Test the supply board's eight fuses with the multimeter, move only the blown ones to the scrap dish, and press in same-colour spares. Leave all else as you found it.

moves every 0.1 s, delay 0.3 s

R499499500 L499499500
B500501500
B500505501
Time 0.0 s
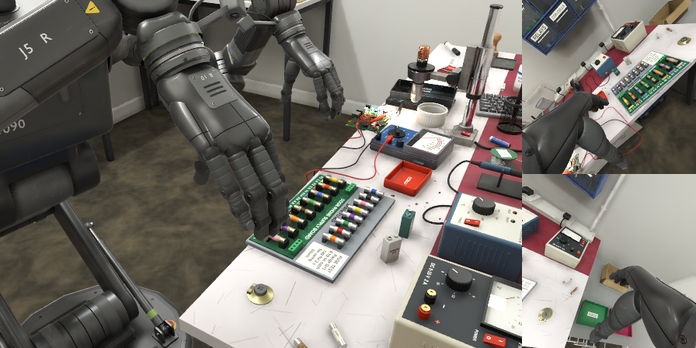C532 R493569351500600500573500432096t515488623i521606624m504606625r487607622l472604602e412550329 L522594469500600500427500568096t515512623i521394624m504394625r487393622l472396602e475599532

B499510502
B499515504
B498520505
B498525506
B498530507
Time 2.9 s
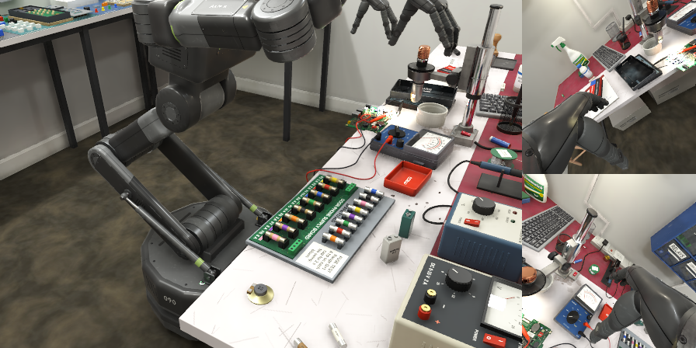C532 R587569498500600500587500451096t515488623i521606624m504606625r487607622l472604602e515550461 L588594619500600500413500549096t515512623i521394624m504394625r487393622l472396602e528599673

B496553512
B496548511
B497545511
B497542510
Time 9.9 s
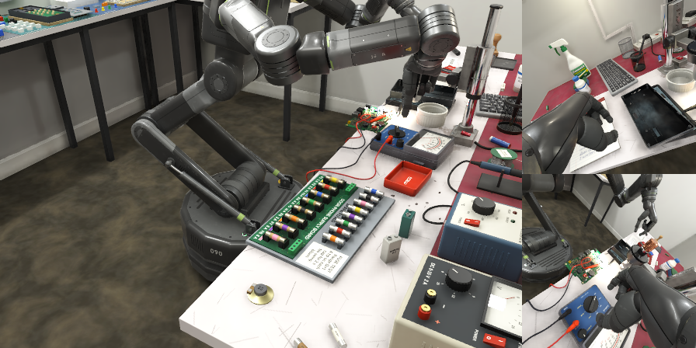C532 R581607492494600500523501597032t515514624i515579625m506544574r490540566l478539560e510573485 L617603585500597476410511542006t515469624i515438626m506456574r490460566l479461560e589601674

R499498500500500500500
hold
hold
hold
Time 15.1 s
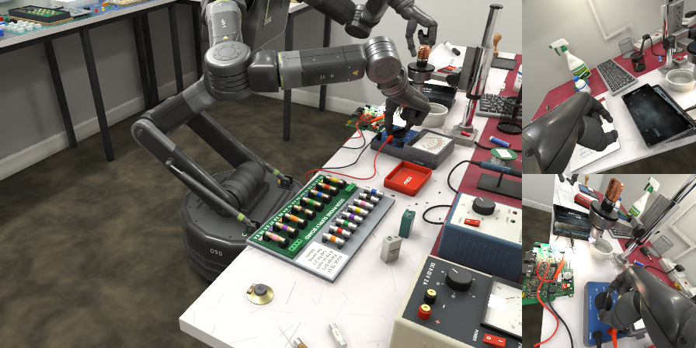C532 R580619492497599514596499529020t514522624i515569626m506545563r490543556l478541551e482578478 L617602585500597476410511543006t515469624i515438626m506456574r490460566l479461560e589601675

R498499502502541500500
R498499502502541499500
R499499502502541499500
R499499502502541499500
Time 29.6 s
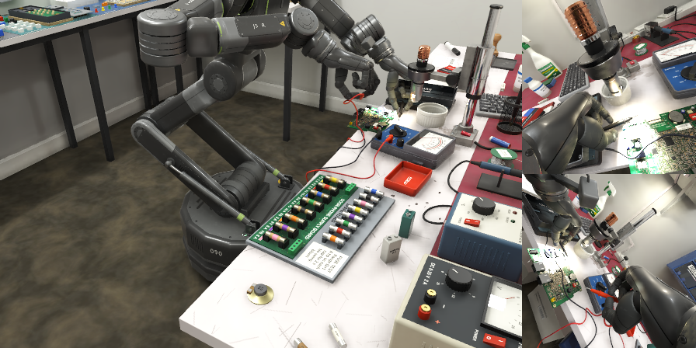C532 R558605501525594479596474497000t518540605i518557608m506545563r490543556l478542550e451561479 L595625540501597476407510536003t515467624i516440626m506456574r490460566l479461560e582608635

Lt501495498i501506497m500500499r500500499l500500499
Lt501490497i502509496m500500497r500500497l500500497
Lt501488496i502510496l501500497
Lm500500497r500500497
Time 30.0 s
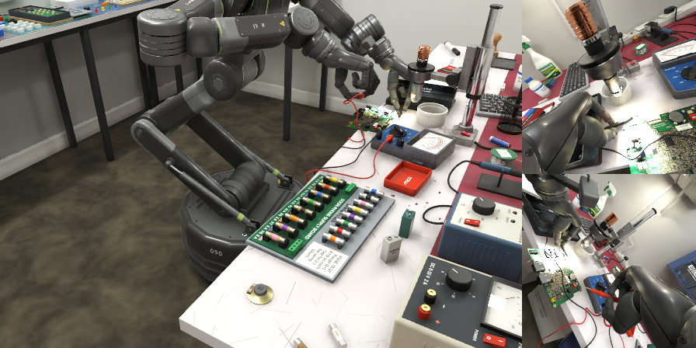C532 R558605501525594479596474497000t518540605i518557608m506545563r490543556l478542550e451561479 L595625540501597476407510536000t515464625i516444626m506456574r490460566l479461560e582608635

Li501511496m500500497r500500497l501499498
Lm500500497l500500498
Lm500500497r500500497l500500498
Lm500500497r500500497l500500498
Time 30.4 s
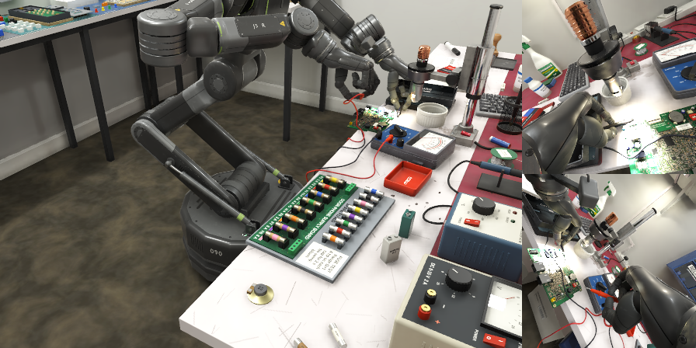C532 R558605501525594479596474497000t518540605i518557608m506545563r490543556l478542550e451561479 L595625540501597476407510536000t515463624i517445625m506456571r490460563l479461557e582608635

hold
Lm500500497r500499498l500499498
L499498501
L499496501
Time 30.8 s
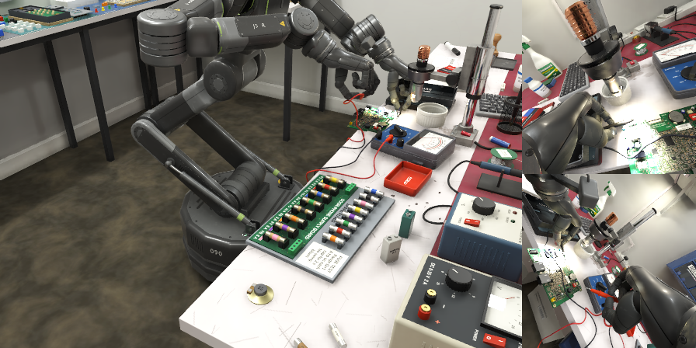C532 R558605501525594479596474497000t518540605i518557608m506545563r490543556l478542550e451561479 L595625540501597476407510536000t514463624i516445625m506456566r490460558l479460553e582608635

L500491501t502489496m500499498r499499499l500499499
L500485501
L500482501
L499484501r500499499
L499488501e504493497
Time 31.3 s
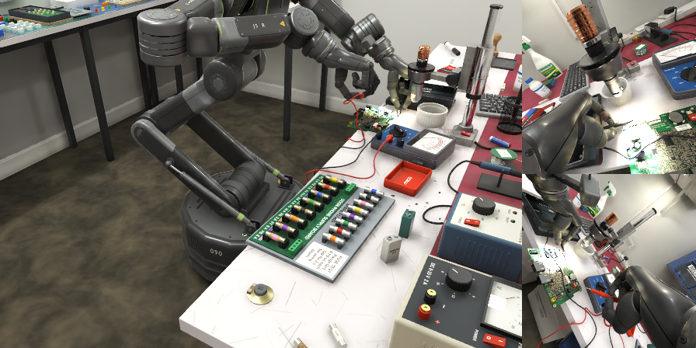C532 R558605501525594479596474497000t518540605i518557608m506545563r490543556l478542550e451561479 L595624540501597476407510536000t514463624i516445625m506456564r490459557l478459552e582607635

L499493502
L500497502
hold
hold
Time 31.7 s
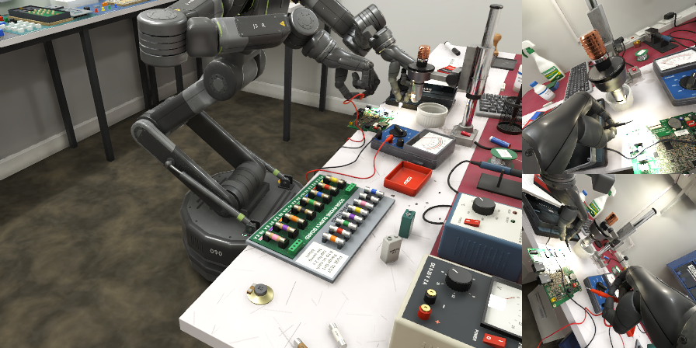C532 R558605501525594479596474497000t518540605i518557608m506545563r490543556l478542550e451561479 L595618540501597475407510536000t514463624i516445625m506455563r490458556l478458552e583605633

L495494504
L490488507t502491497i501509497r500499499l500500499
L486479510501502501500
L485472510503505502500e511482495
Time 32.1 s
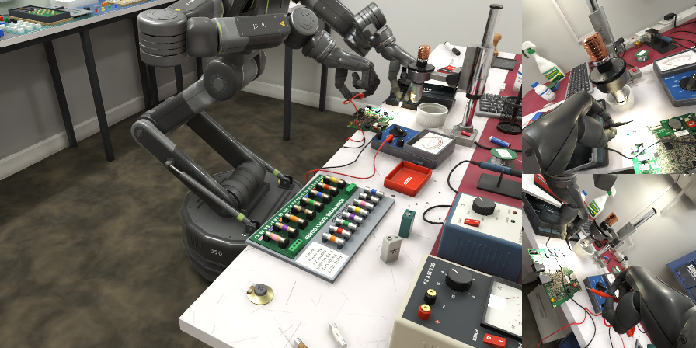C532 R558605501525594479596474497000t518540605i518557608m506545563r490543556l478542550e451561479 L595617540501597476407510536000t514463624i516445625m506455563r490458556l478458551e584604634

L487466507507508503500i501508497e519465493
L491464503510511504500t502492497e523452491
L495461500511513505500e522444490
L497462499511514505500t502492498e518444491
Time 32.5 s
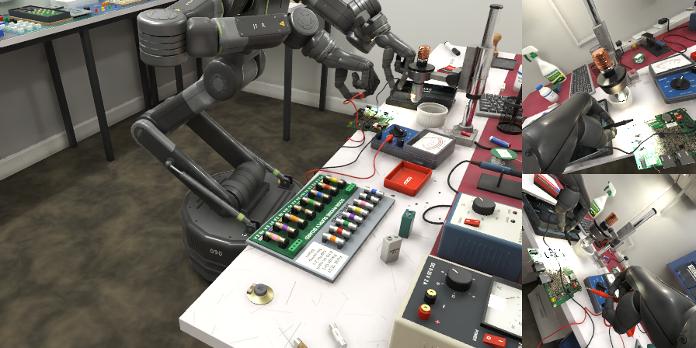C532 R558605501525594479596474497000t518540605i518557608m506545563r490543556l478542550e451561479 L590609543499598478409508540000t515463624i516445625m506455563r490457555l478458551e585601633

L498467499510512504500e512451493
L497476500507509503500e507462495
L498486501504505502500e504478497
hold
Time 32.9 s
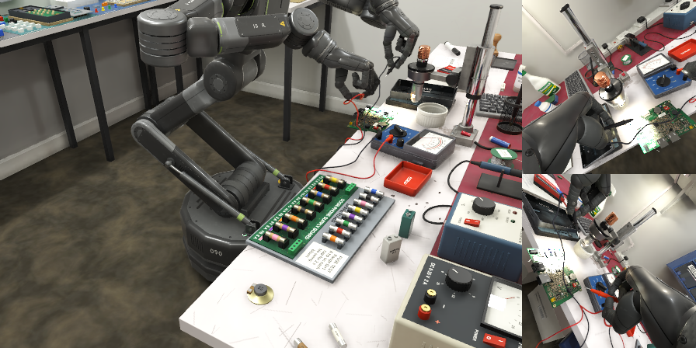C532 R558605501525594479596474497000t518540605i518557608m506545563r490543556l478542550e451561479 L588595543490599494417495556000t515464624i516445625m506455563r490457555l478458551e594581630

L500499501
hold
hold
hold
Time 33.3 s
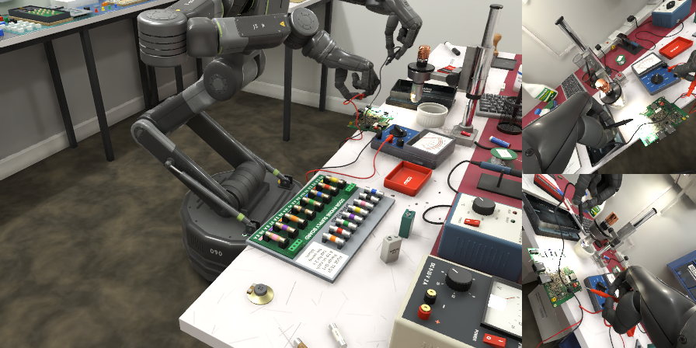C532 R558605501525595479596474497000t518540605i518557608m506545563r490543556l478542550e451561479 L587590544488599500421490560000t515464624i516445625m506455563r490457555l478458551e596571628

hold
hold
B499496498
B496485494
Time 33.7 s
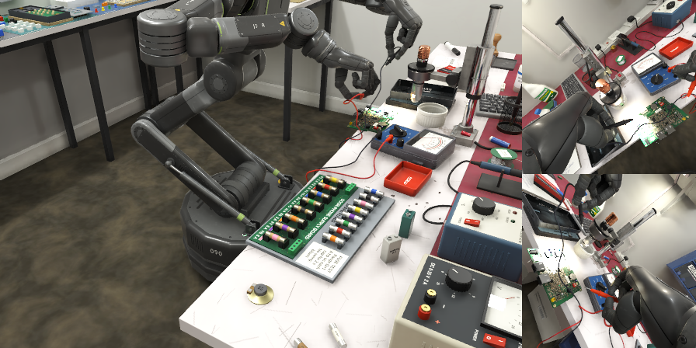C532 R558605501525594479596474497000t518540605i518557608m506545563r490543556l478542550e451561479 L587590543488599500421490560000t515464624i516445625m506455563r490457555l478458551e596571628

B491471489
B487458485
B485450482
B484447480
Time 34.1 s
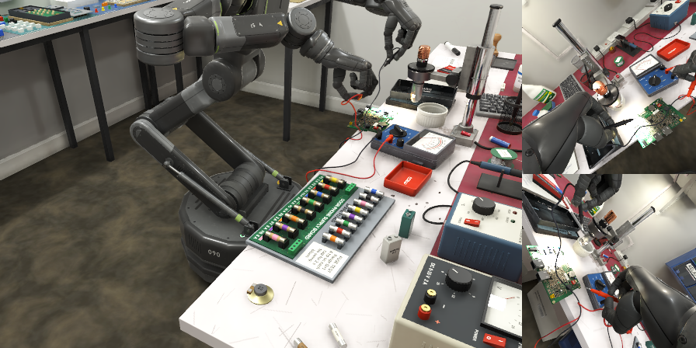C532 R555605498524594478596474496000t518540605i518557608m506545563r490543556l478542550e448561478 L585591540487599499421490561000t515464624i516445625m506455563r490457555l478458551e594571626

B484450480
B486457483
B490468488
B495483494
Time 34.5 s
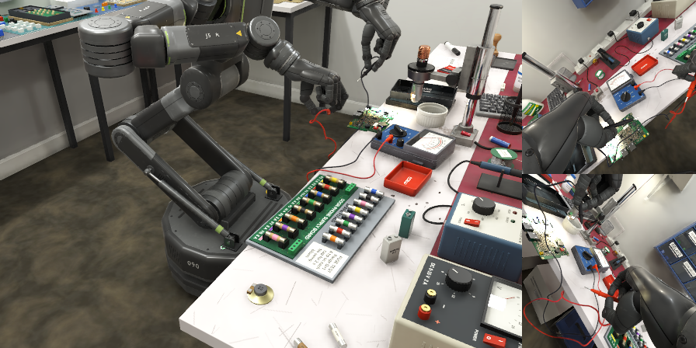C532 R533605477524594478596474490000t518540605i518557608m506545563r490543556l478542550e428561465 L565590517488599501425490565000t515464624i516445625m506455563r490457555l478458551e581571605

Lt501491497i501507498 B499493497
B503492496
B506481493
B508469489
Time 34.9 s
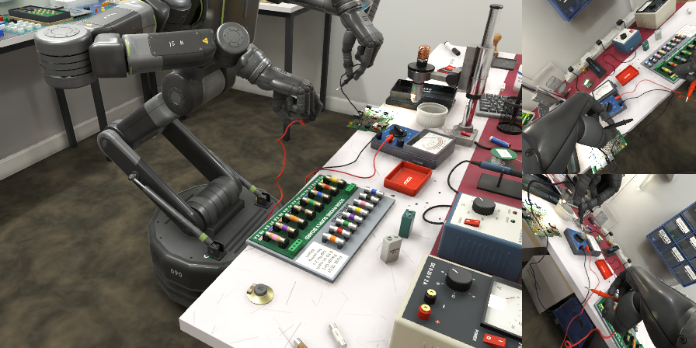C532 R521605467523594477596473488000t518540605i518557608m506545563r490543556l478542550e413562455 L554590506488599501427491567000t515464624i516445625m506455563r490457555l478458551e571571591

B510459486
B512451483
B514445480
B514442479
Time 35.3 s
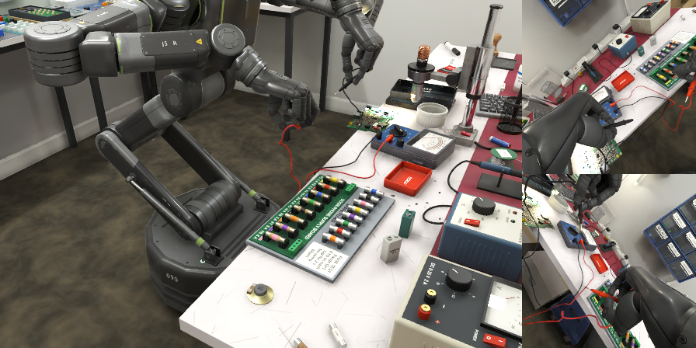C532 R517605457522594476595474485000t518540605i518557608m506545563r490543556l478542550e408561450 L550590496488599501428490569000t515463624i516445626m506455563r490457555l478458551e569571581

B515439478
B514441479
B514443480
B513446481
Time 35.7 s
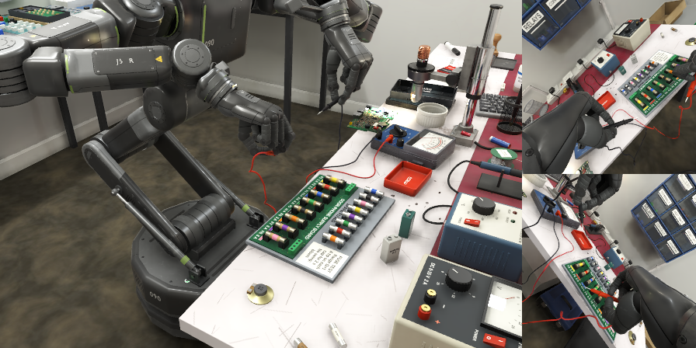C532 R502605430521595475594474480000t518540605i518557608m506545563r490543556l478542550e394561431 L538590467488599502433490573000t515463624i516445626m506455563r490457555l478458551e562571553

B512452483
B510461485
B508469489
B505480493
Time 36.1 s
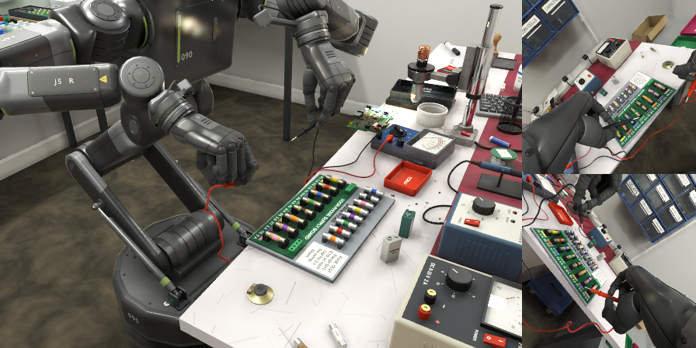C532 R484605402519595474593474474000t518540605i518557608m506545563r490543556l478542550e375561407 L522591436488599503437490577000t515463624i516445626m506455563r490457555l478458551e551571517

B502490497
hold
hold
hold
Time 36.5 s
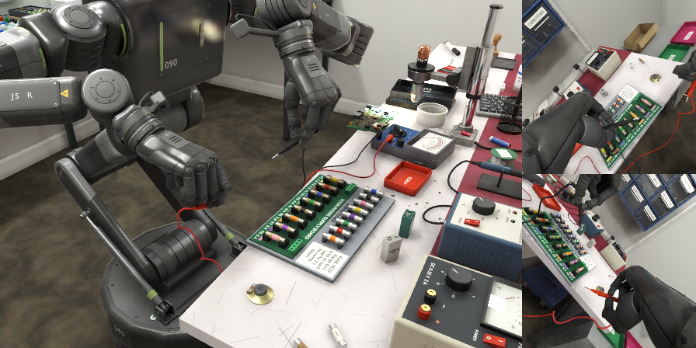C532 R477605392519595473592474472000t518540605i518557608m506545563r490543556l478542550e368562400 L516590426488599503439490579000t515463624i516445626m506455563r490457555l478458551e547571507

hold
hold
hold
hold
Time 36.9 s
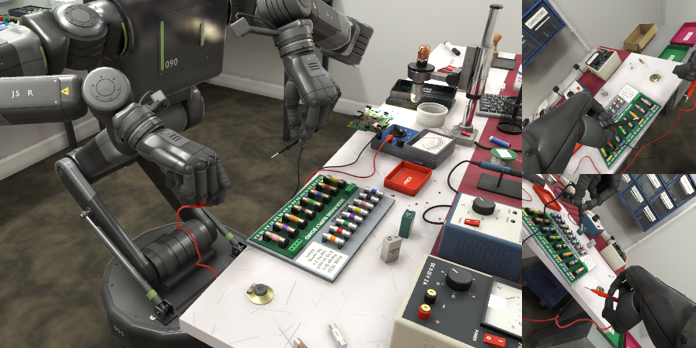C532 R477605393519594473592474472000t518540605i518557608m506545563r490543556l478542550e368561400 L516590426488599503439490579000t515463624i516445626m506455563r490457555l478458551e547571506

hold
hold
hold
hold
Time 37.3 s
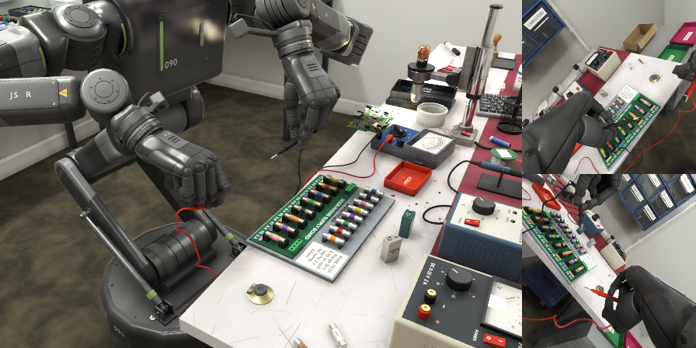C532 R477605393519594473592474472000t518540605i518557608m506545563r490543556l478542550e368561400 L516590426488599503439490579000t515463624i516445626m506455563r490457555l478458551e547571505

R509500500 L501504495e500495498
R519502500 L502510487e499491496
R533505499 L505517478e494495492
R540506498 L507521472
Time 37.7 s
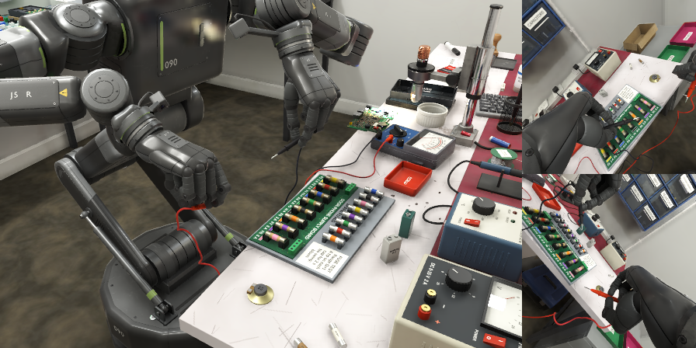C532 R478605392519594473592474472000t518540605i518557608m506545563r490543556l478542550e369562399 L516591425488599503439491579000t515463624i516445626m506455563r490457555l478458551e547570505

R540509498499500500500 L507523469
R533511499 L507524470
R522513500 L505523474e487501486
R512515501 L504522480e491495489
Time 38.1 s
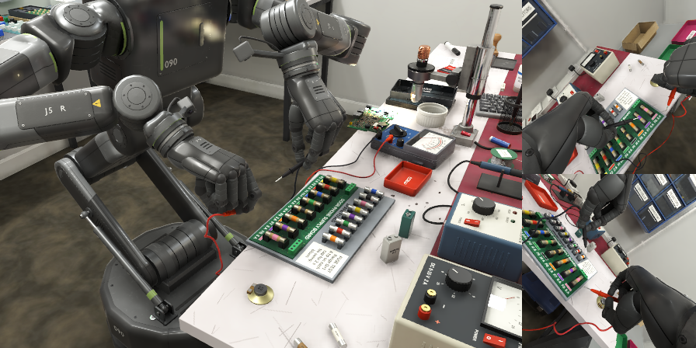C532 R491608391519595473592474472000t518540605i518557608m506545563r490543556l478542550e380570394 L518598416488599504439490579000t515463624i516445626m506455563r490457555l478458551e545569503

R505514501 L503519488e496492494
R502511501 L501518494e499494497
L501514499e501495499
L500510501500500500500e500497499
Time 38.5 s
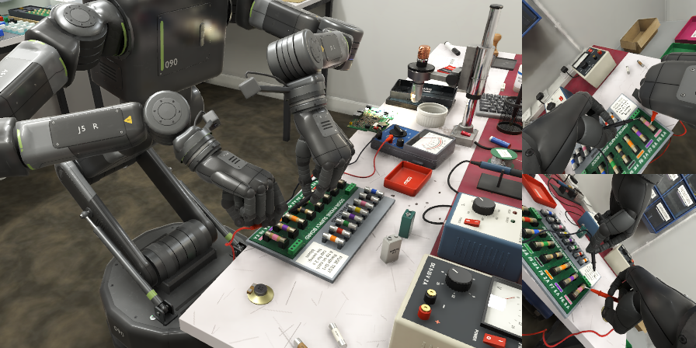C532 R499614391518594473592474472000t518540605i518557608m506545563r490543556l478542550e390577392 L520608406488599504439490579000t515463624i516445626m506455563r490457555l478458551e540570498

L500504501
hold
hold
L500499502
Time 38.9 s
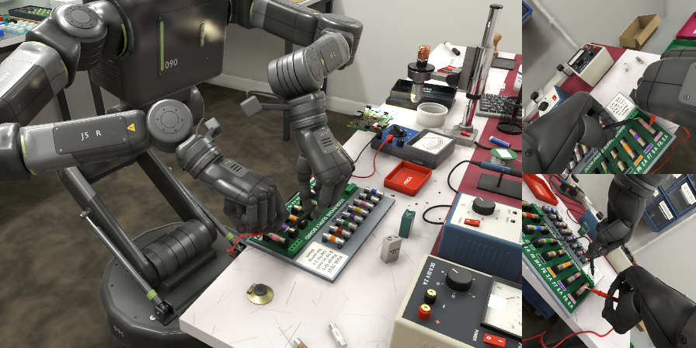C532 R499616391519594472592474472000t518540605i518557608m506545563r490543556l478542550e391578392 L520613405488599504439490579000t515463624i516445626m506455563r490457555l478458551e540568497

hold
hold
hold
hold
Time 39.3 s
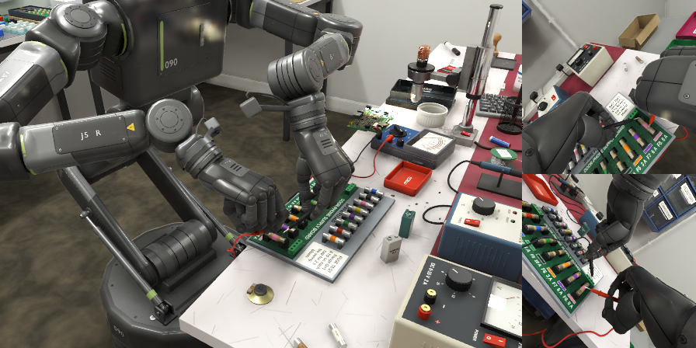C532 R499616391519594473592474472000t518540605i518557608m506545563r490543556l478542550e391578392 L520614405488599504439490579000t515463624i516445626m506455563r490457555l478458551e540568497

hold
hold
hold
hold
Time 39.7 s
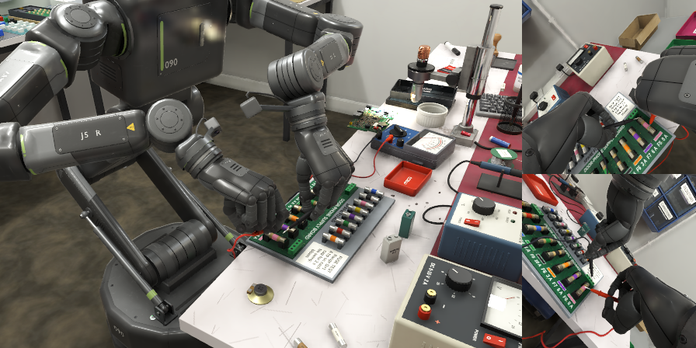C532 R499616391519594473592474472000t518540605i518557608m506545563r490543556l478542550e391578392 L520614405488599504439490579000t515463624i516445626m506455563r490457555l478458551e540568497

hold
hold
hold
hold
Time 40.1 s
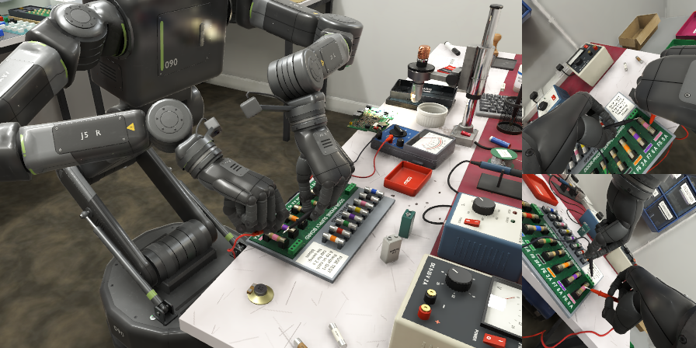C532 R499616391519594473592474472000t518540605i518557608m506545563r490543556l478542550e391578392 L520614405488599504439490579000t515463624i516445626m506455563r490457555l478458551e540568497

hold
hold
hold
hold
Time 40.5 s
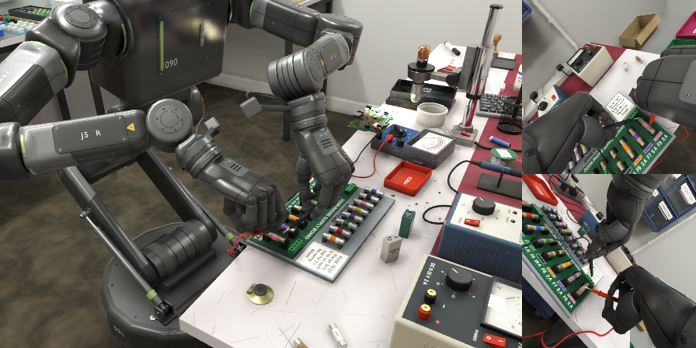C532 R499616391519594473592474472000t518540605i518557608m506545563r490543556l478542550e391578392 L520614405488599504439490579000t515463624i516445626m506455563r490457555l478458551e540568497

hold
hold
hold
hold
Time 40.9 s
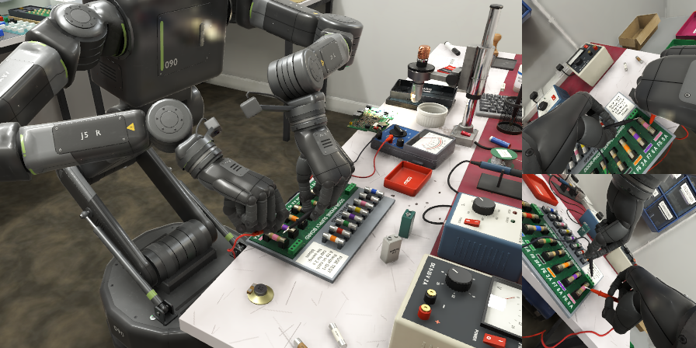C532 R499616391519594473592474472000t518540605i518557608m506545563r490543556l478542550e391578392 L520614405488599504439490579000t515463624i516445626m506455563r490457555l478458551e540568497

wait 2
R499501501 L500501501
R498503501 L500503502e500496499
R497505501 L500505502e501494500
R498504501 L500505502e501494500
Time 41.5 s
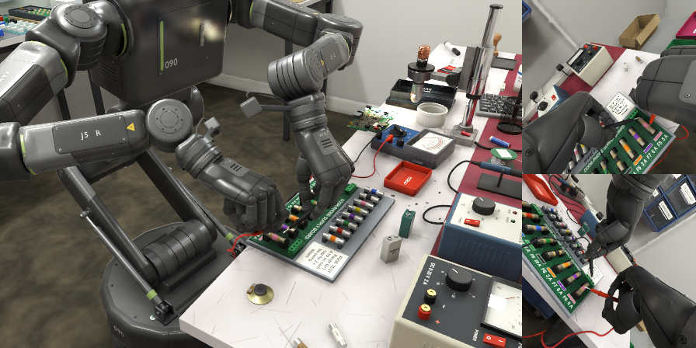C532 R499616391519594473592474472000t518540605i518557608m506545563r490543556l478542550e391578392 L520614405488599504439490579000t515463624i516445626m506455563r490457555l478458551e540568497

R498505502 L500505502
R499504501 L500504502t501493498i502509497
R499502501 L500503501
R500500501
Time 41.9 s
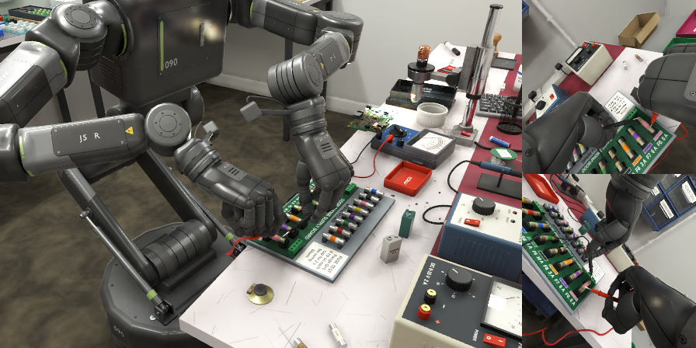C532 R498618391519594472592474472000t518540605i518557608m506545563r490543556l478542550e390579392 L520616405488599504439490579000t515463624i516445626m506455563r490457555l478458551e540566497

hold
hold
L500499502
hold
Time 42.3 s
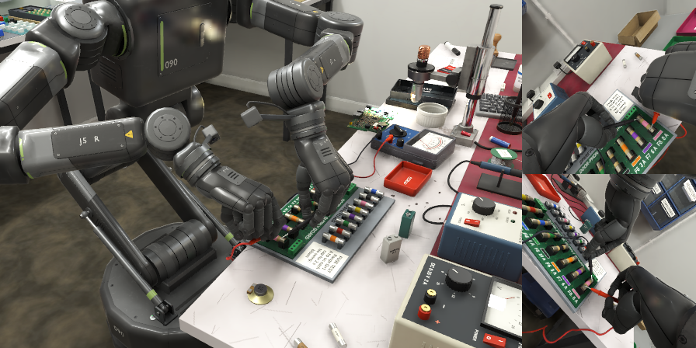C532 R498620390519594473592474472000t518540605i518557608m506545563r490543556l478542550e389579393 L521618405488599504439490579000t515463624i517445626m506455563r490457555l478458551e540567497

hold
hold
hold
hold
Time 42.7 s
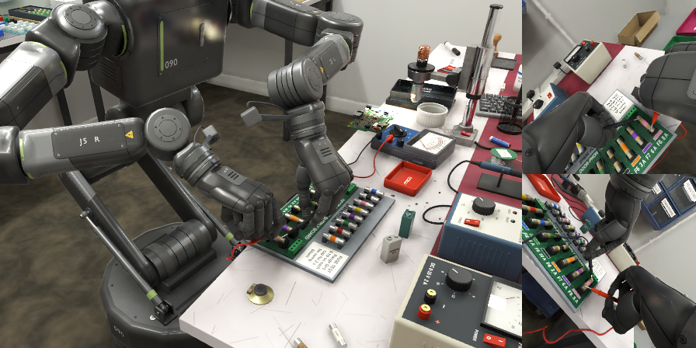C532 R498620391519594473592474472000t518540605i518557608m506545563r490543556l478542550e389579393 L521618405488599504439490579000t515463624i517445626m506455563r490457555l478458551e540567498

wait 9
R500497502 L500497501
R501495503 L501495503t502492498
R504493507 L504493507
R507493512 L507493512
R509495516 L509495515500501500500
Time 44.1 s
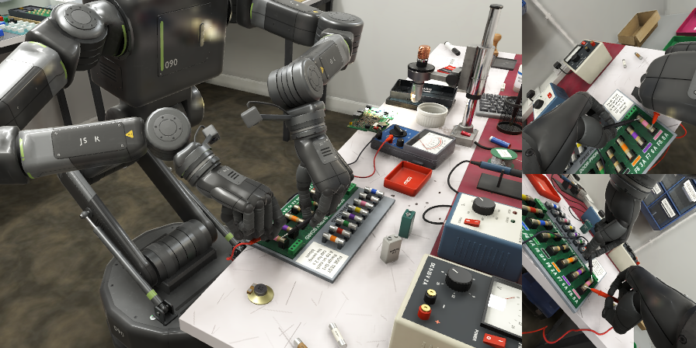C532 R498619391519594473592474472000t518540605i518557608m506545563r490543556l478542550e390579393 L521617405488599504439490579000t515463624i517445626m506455563r490457555l478458551e541567498

R510497516 L510498515
R507499511500500501500 L506500511
R503500506 L502500506
hold
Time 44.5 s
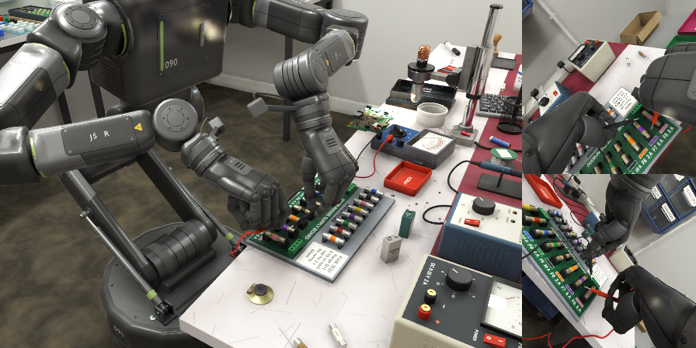C532 R501617396519594472592473472000t518540605i518557608m506545563r490543556l478542550e394581392 L524615410488599504440490579000t515463624i517445626m506455563r490457555l478458551e545567502

hold
hold
hold
hold
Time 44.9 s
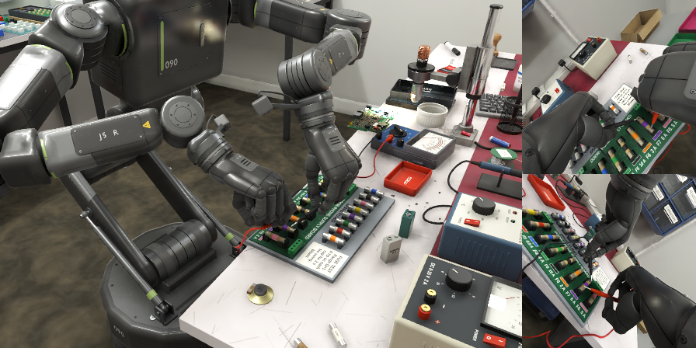C532 R502618397518595473592474472000t518540605i518557608m506545563r490543556l478542550e396582392 L525616411488599504440490579000t515463624i517445626m506455563r490457555l478458551e546567503

hold
hold
R500500501 L501499501
R500502501 L501500501
